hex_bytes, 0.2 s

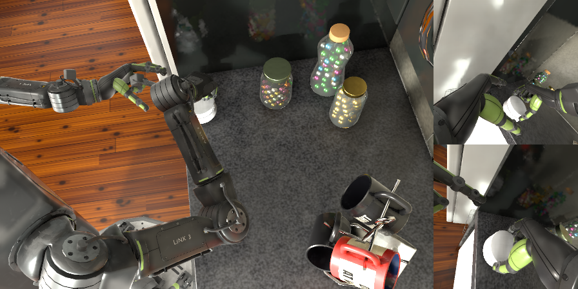R -134 887 562, 0 100 0, 42 0 91, 51, tips 15 3 125, 14 91 125, 7 45 63, -10 43 56, -22 42 51. L -244 837 577, 91 26 -32, -33 1 -94, 96, tips 15 11 123, 23 -103 125, 7 -104 125, -10 -40 66, -21 -39 59. Camera 942, -9 90 44, 100 9 0

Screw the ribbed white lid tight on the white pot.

800800800800800800A1E80080080080080080080080080080080080080080080081080280D800800800000800800800800800800800800800800800800800800800
